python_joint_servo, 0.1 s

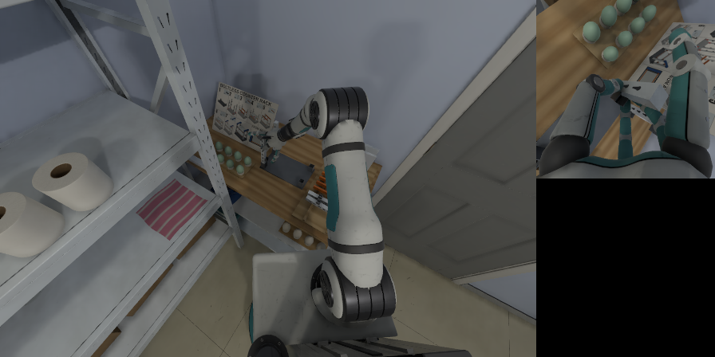R joints -3 51 90 72 30 -19, 746 152 192, 40 50 -77, 77 -64 -1, 18, tips 0 -19 147, 89 -29 145, 10 13 146, -10 13 146, -90 -29 145. Torso joints 857. Base. Camera 16 183 952, 57 -4 -82, -6 -100 0
arm.servo_j([-0.046, 0.889, 1.569, 1.251, 0.528, -0.337])
arm.gripper.move(0.018)
arm.move_thumb(0.000, -0.019, 0.147)
arm.move_index(0.089, -0.029, 0.145)
arm.move_middle(0.010, 0.013, 0.146)
arm.move_ring(-0.010, 0.013, 0.146)
arm.move_little(-0.090, -0.029, 0.145)
torso.move(0.857)
base.move(0.000, 0.000, 0.000)

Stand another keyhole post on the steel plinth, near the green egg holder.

arm.servo_j([-0.045, 0.889, 1.569, 1.251, 0.529, -0.337])
arm.gripper.move(0.019)
arm.move_thumb(0.000, -0.018, 0.146)
arm.move_ring(-0.011, 0.013, 0.146)
